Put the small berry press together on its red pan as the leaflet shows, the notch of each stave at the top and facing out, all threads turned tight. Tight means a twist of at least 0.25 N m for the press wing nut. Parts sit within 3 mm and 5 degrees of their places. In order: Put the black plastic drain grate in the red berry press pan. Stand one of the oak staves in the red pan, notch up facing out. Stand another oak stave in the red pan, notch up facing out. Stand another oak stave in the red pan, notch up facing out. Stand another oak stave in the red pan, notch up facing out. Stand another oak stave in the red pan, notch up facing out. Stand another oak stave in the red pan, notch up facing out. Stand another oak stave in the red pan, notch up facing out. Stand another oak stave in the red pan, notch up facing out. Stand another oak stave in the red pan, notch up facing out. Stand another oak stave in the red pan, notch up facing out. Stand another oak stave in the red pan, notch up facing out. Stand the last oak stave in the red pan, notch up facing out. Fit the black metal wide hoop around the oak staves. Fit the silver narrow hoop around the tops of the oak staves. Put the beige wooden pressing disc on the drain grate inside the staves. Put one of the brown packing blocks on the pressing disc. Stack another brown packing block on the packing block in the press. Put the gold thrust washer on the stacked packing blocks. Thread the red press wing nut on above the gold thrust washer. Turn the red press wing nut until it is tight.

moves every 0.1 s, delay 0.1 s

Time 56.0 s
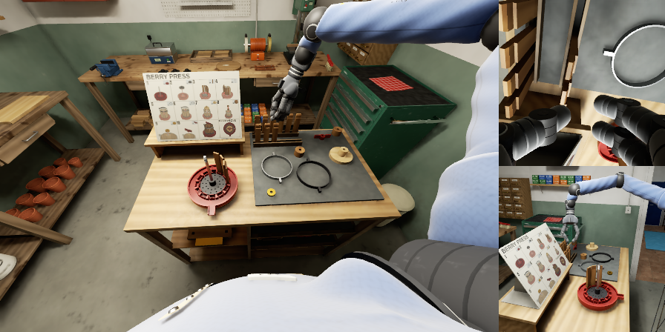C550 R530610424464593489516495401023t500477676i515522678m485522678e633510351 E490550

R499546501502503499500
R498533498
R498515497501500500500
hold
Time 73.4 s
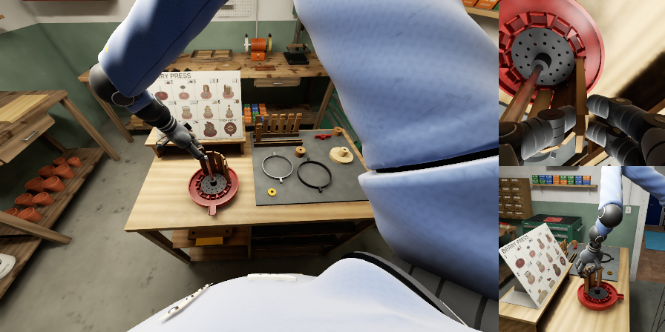C550 R445618370528593524442496582007t500485676i515514678m485514678e509474354 E490550

R500499499
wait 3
R499500498502500500500
R499502498
R499504498
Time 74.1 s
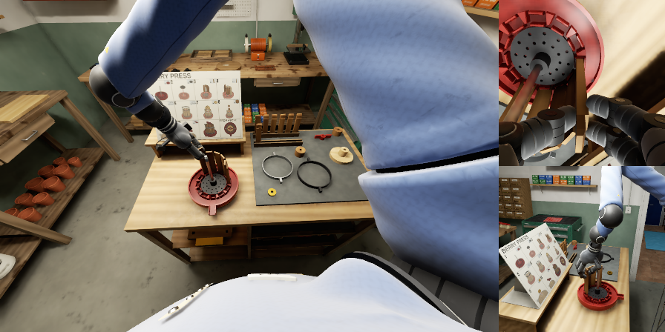C550 R445619369528592526442495582007t500485676i515514678m485514678e509474354 E490550

R499505499
R499505499
R500505498
R500505498
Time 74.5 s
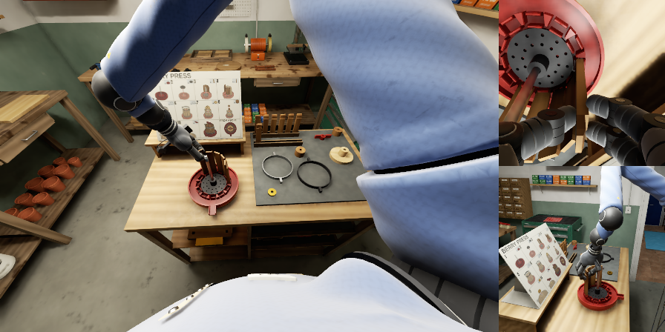C550 R445621370528592526442495582007t500485676i515514678m485514678e508476355 E490550

R500505498
R499504499
R499504499
R500504498
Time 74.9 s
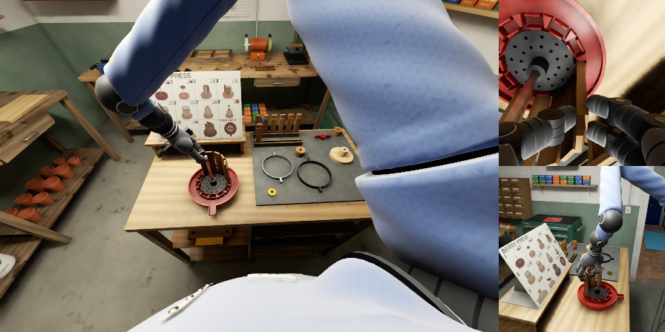C550 R445624369528592526442495582007t500485676i515514678m485514678e507478356 E490550

R500505498
R499505499
hold
R500499498
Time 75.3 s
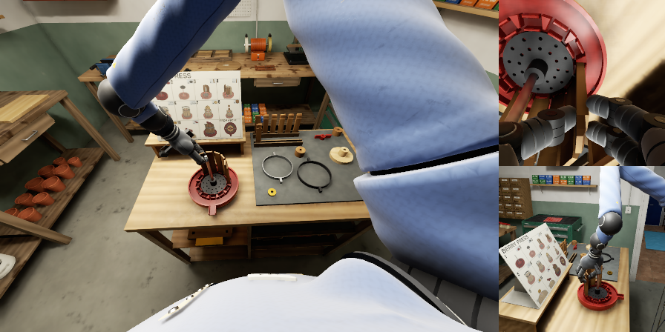C550 R445625369528592526442495582007t500485676i515514678m485514678e506480357 E490550

hold
R500499499
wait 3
Rt500508497i500493498m500493497
Rt500502499i500498499m500498499
Rt500499500i500501500m500501500
Rt500498500i500502500m500502500
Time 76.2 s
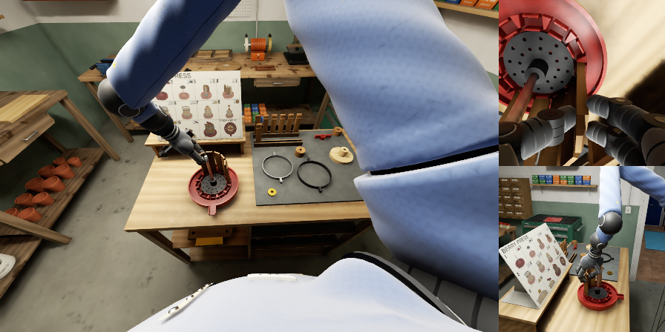C550 R446625369528592526442495582008t500484676i515514678m485514678e507479357 E490550

Rt500497500i500503500m500503500
Rt500496500i500505500m500505500
Rt500495500i500506500m500506500
Rm500504500
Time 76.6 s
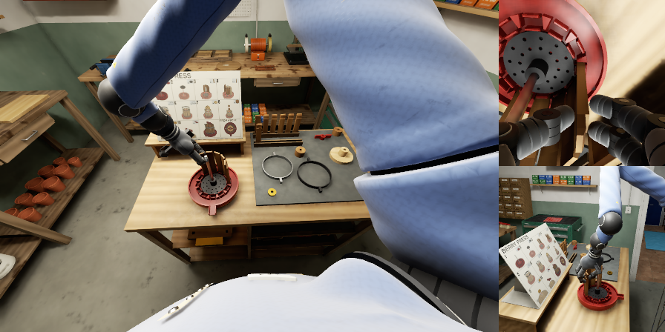C550 R446625369528592526442495582016t500480676i515518678m485519678e507479357 E490550

hold
Rt500499500
R499498499
hold
R499495499
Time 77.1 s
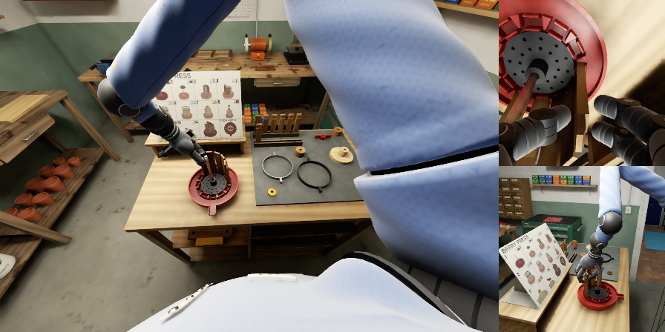C550 R445625369528592526442495582022t500477676i515522678m485522678e507479357 E490550

R500484498
R500470498501498500500
R500453499501491500500e515468485
R503444500500481499500e526458481
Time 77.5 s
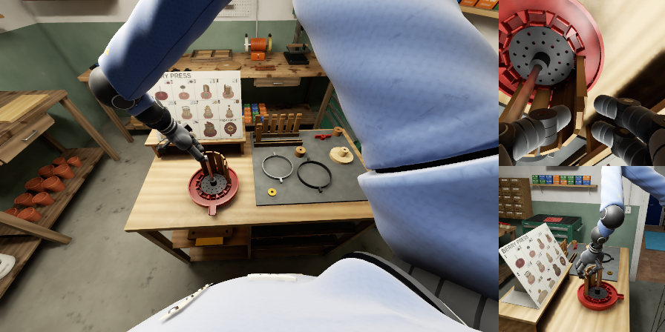C550 R446617369527592527440494580023t500477676i515522678m485522678e509475355 E490550

R514450509499468499500e546459485
R525465519499459500500e565469494
R534484527499458500500e573479499
R539498530500461500500e574490504
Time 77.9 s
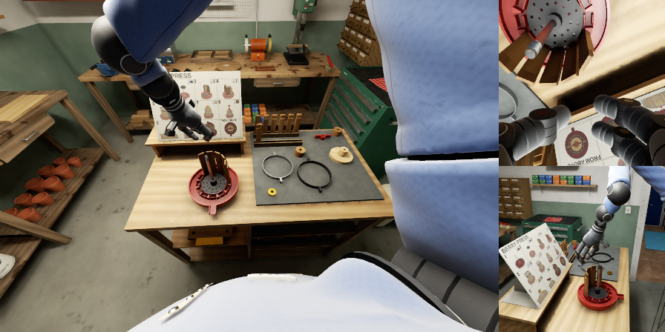C550 R453598376512592537409495542023t500477676i515522678m485522678e528458349 E490550

R538504530500463500500e577502508
R534504528500464500500e579510509
R532504526500466500500e578516508
R532503525500467500500e576520506
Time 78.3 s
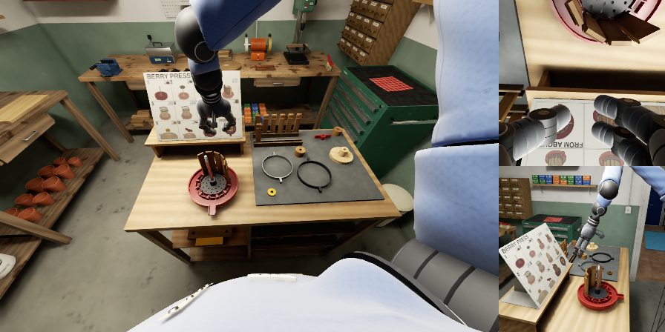C550 R469600389490592537402496482023t500477676i515522678m485522678e566458351 E490550

R531503525500467500500e573523503
R531504525500467500500e568524499
R531504526500467500500e562524497
R531503527500467500500e554524496
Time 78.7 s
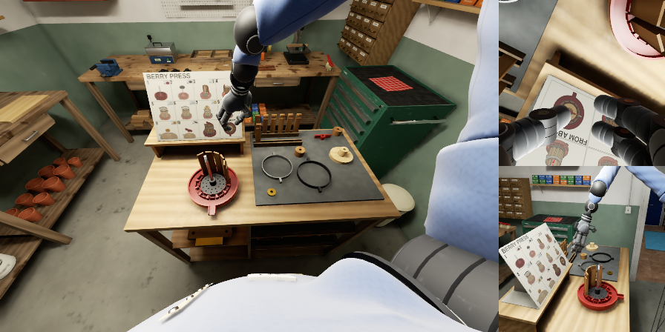C550 R482603401474593527422496438023t500477676i515522678m485522678e594467350 E490550

R532503528500467500500e545522496
R534504529501466500500e535519497
R535504531501466500500e525516499
R537508533500465500500e513515503
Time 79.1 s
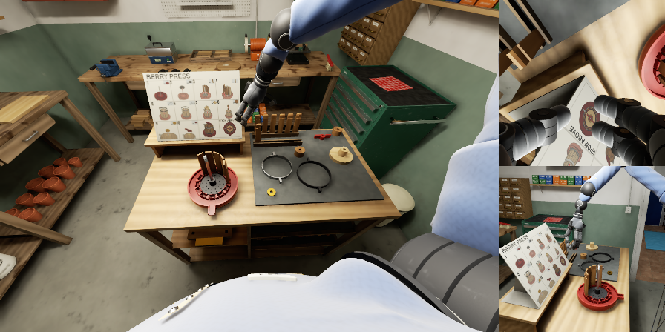C550 R497605413464593511461496408023t500477676i515522678m485522678e609474348 E490550

R538516534500463500500e499514509
R533526530501468500500e493520516
R518540517501481500500e494529521
R506547505501493499500e496533521
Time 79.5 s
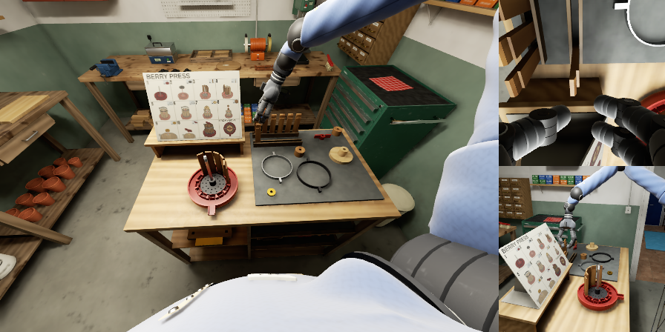C550 R510614425463593496502496400023t500477676i515522678m485522678e608478351 E490550

R500540499501498499500e502534517
R499527498e506530512
R499512498e506518506
R499502498
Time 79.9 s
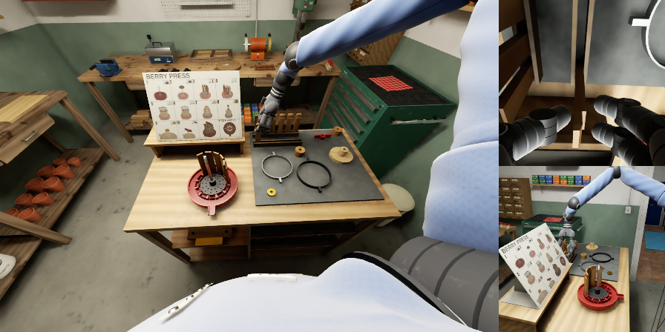C550 R510630425463593494505496400023t500477676i515522678m485522678e609492358 E490550

hold
hold
hold
R499499500t500501500i500498500m500498500e502506502
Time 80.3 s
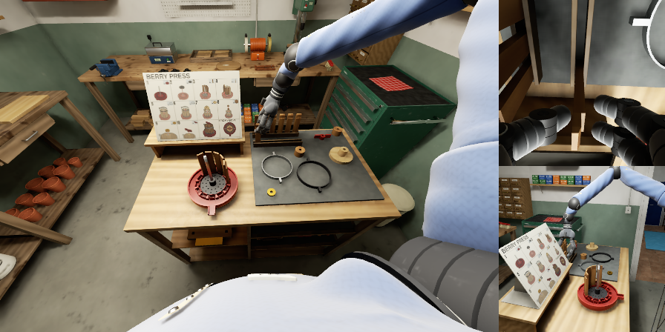C550 R510630425463593495505496400023t500477676i515522678m485522678e609492358 E490550

R499499501t500505500i500494500m500495500e504511503
hold
R499499500t500505500i500494500m500495500
Rt500505500i500494500m500495500
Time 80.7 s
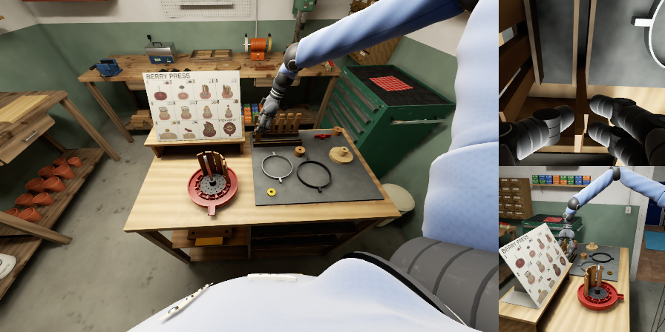C550 R510630425463593495505496400013t500482676i515516678m485517678e610494359 E490550

Rt500505500i500494500m500495500
Rt500499500i500499500m500498500
R499496498t500504498i500496498m500497498
R499485499t500509496i500493497m500494497e508506499
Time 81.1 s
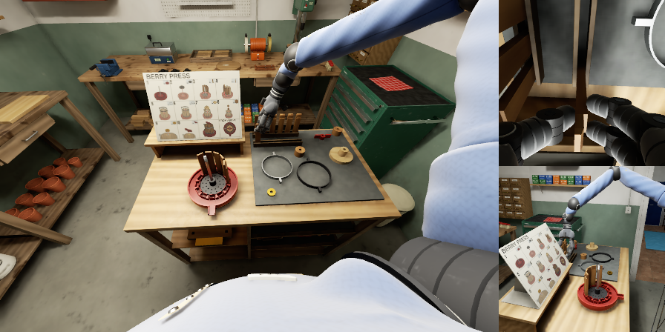C550 R510630425464593495505496400010t500482677i515514679m485515679e610494359 E490550

R499470499500501500500t500513495i500491496m500492497e518511496
R499452498500505500500m500492497e527515492
R499439498500510500500i500491496e526510489
R498433497500515500500
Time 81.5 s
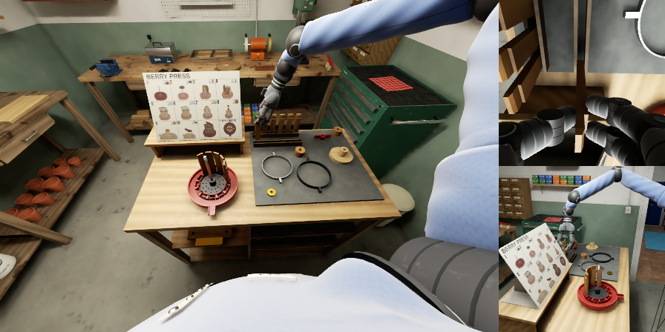C550 R510615425463593497500497400007t500484676i515513678m485514678e618497356 E490550

R493434494500520500500
R480440484499525499500
R467451474499529499500e494479493
R455467466500530500500e484480500
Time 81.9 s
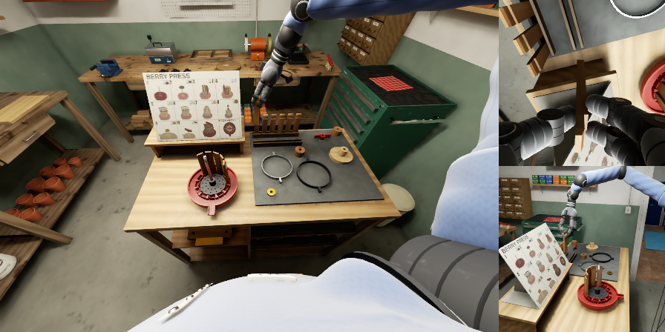C550 R503587420465593511463497407007t500484676i515513678m485514678e623489349 E490550

R449480461500528500500e475483507
R448487459499528500500e464481511
R448488459499528500500e453471508
R448487458500528500500e443466507
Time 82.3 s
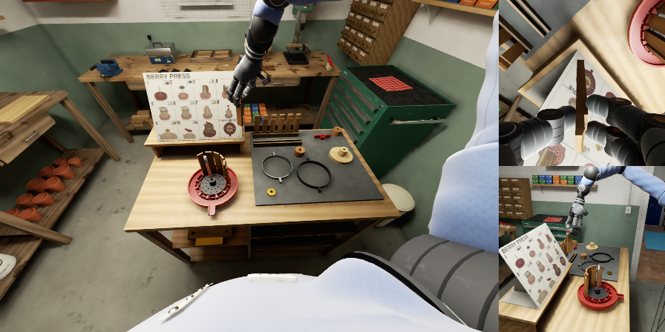C550 R482580404472593525428497431007t500484676i515513678m485514678e607479352 E490550

R447488457500528500500e435468507
R448488459500528500500e430472506
R450490462499527500500e426475503
R451490463499526500500e425477499
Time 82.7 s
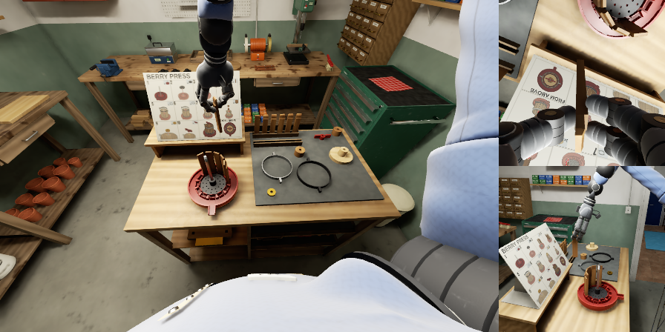C550 R463576389483593533408497461007t500484676i515513678m485514678e585468354 E490550

R451489463500526500500e422479494
R451490462500525500500e421483491
R452494461500525500500e421488488
R459505465500526500500e424489483
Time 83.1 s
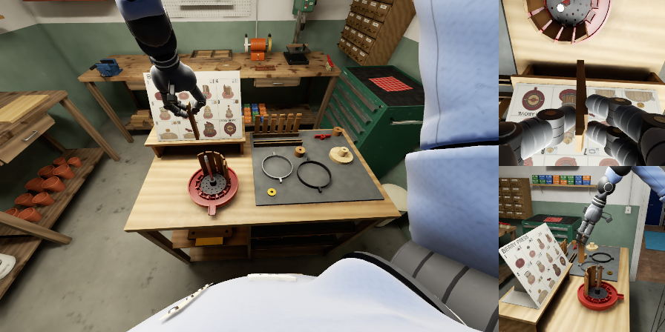C550 R443573374496593537400497498007t500484676i515513678m485514678e552458351 E490550

R474530473500526500500e429487475
R491552483500523500500e443499485
R504562491500519500500e460521506
R510564495500513500500e474535521
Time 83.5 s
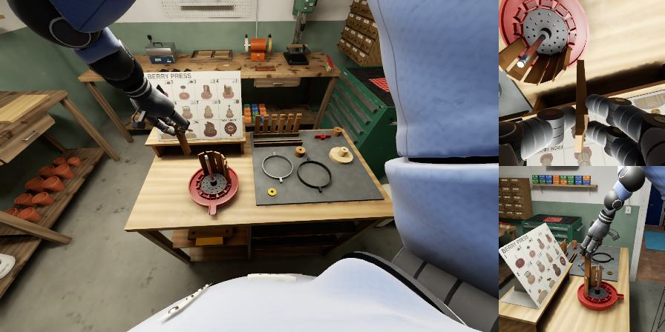C550 R435588365510592537406497534007t500484676i515513678m485514678e523454344 E490550

R511563496e482538525
R509555494500501501500e487534521
R506542494e490527516
R503527495
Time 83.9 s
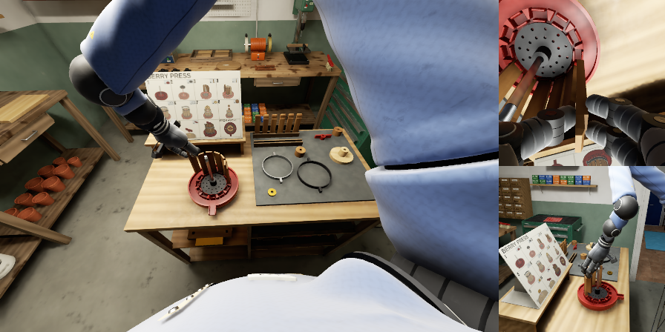C550 R439615363513593535409497542007t500484676i515513678m485514678e511470352 E490550

R501511497
hold
hold
hold
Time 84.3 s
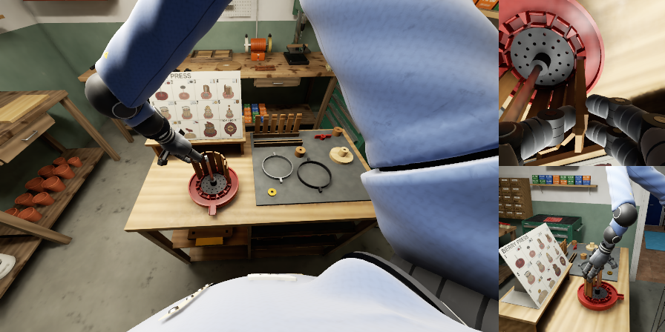C550 R440619362513593536409496541007t500484676i515513678m485514678e511473354 E490550

R499499499
R499501498500501500500
R499503498
R499504499
